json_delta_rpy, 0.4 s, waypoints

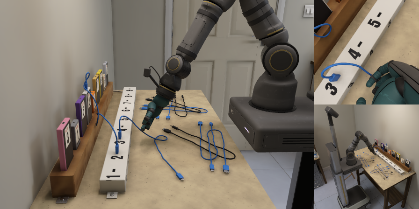R 490 87 885, 44 73 -52, 15 -63 -76, 14, tips 15 21 90, 14 58 92, 5 37 62. Base. Camera 484 907 1243, -4 -94 -33, -100 4 1

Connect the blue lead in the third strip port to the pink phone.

{"arm": {"position": {"x": -20.7, "y": -7.5, "z": 8.9}, "rotation": {"roll": -4.6, "pitch": 28.2, "yaw": -8.5}, "thumb": {"thumb_x": -0.1, "thumb_y": 0.1, "thumb_z": 0.0}, "index": {"index_x": -0.1, "index_y": 0.0, "index_z": -0.1}, "middle": {"middle_x": 0.0, "middle_y": 0.1, "middle_z": -0.1}}, "base": {"forward": 0.0, "left": -0.2, "turn_left": 0.0}}
